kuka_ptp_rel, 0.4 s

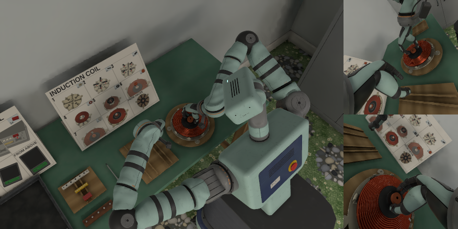R joints 134 37 -90 129 -142 100 -95, 432 43 817, 0 0 -100, 99 17 0, 36, tips 13 15 105, 20 64 105, 6 64 106. L joints 38 103 6 136 130 -68 21, 427 214 877, -1 0 -100, -57 82 0, 15, tips 13 -20 105, 12 -59 105, 6 -37 62. Torso joints 69. Base. Camera -51 561 1960, 41 -35 -84, -65 -76 0

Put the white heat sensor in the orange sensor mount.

R: PTP_REL {A1 -0.19, A2 10.26, A3 -0.36, A4 5.13, A5 1.28, A6 -1.64, A7 -2.63}
R: GRIP(36.2)
L: PTP_REL {A1 0.35, A2 0.19, A3 -0.39, A4 0.04, A5 0.01, A6 0.19, A7 -0.04}
